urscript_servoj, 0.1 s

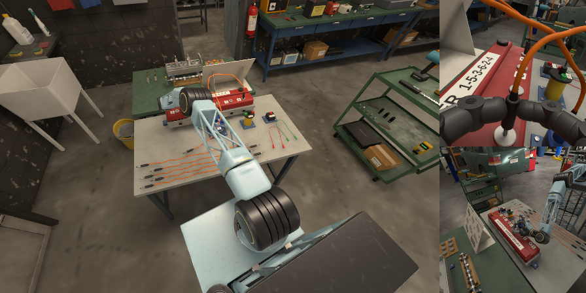R joints 1 81 18 50 -92 97 -147, 924 -175 195, -4 -98 -20, -99 1 14, 7, tips 0 -18 157, 30 94 176, 0 13 159, -30 101 174. Torso joints 632. Base. Camera 6 170 974, 53 -27 -81, -45 -89 0
servoj([0.0216, 1.4194, 0.3184, 0.8692, -1.6069, 1.6950, -2.5630])
rq_move(242)
set_thumb([0.000, -0.018, 0.157])
set_index([0.030, 0.094, 0.176])
set_middle([0.000, 0.013, 0.159])
set_ring([-0.030, 0.101, 0.174])
set_torso([0.632])
set_base([0.000, 0.000, 0.0000])

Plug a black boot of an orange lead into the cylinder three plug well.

servoj([0.0308, 1.4158, 0.3371, 0.8684, -1.5851, 1.6748, -2.5650])
rq_move(255)
set_thumb([0.000, 0.000, 0.145])
set_middle([0.000, -0.013, 0.141])
set_ring([-0.030, 0.108, 0.170])
set_base([0.000, 0.000, 0.0006])
